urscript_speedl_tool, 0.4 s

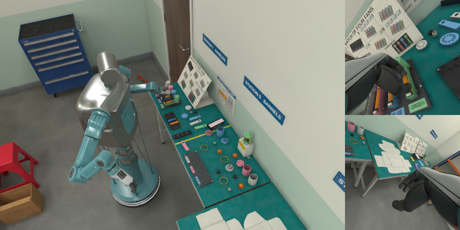R -316 1206 668, 1 100 0, 82 -1 -57, 38, tips 15 20 125, 21 73 125, 4 73 125. L -149 1463 1619, 4 100 2, -87 4 -49, 24, tips 15 -27 124, 21 -66 125, 4 -66 125. Base. Camera 1536, -5 71 70, 100 7 0

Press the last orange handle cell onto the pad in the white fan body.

speedl(in_tool([0.000, 0.000, 0.000, 0.00, 0.00, 0.00]), a=5) # right
rq_move(154) # right
set_thumb([0.000, 0.000, 0.000]) # right
set_index([0.000, 0.000, 0.000]) # right
set_middle([0.000, 0.000, 0.000]) # right
speedl(in_tool([0.090, 0.021, 0.002, 0.01, 0.03, 0.73]), a=5) # left
rq_move(190) # left
set_thumb([0.000, 0.000, 0.000]) # left
set_index([0.000, 0.000, 0.000]) # left
set_middle([0.000, 0.000, 0.000]) # left
set_base([0.000, 0.000, 0.000])
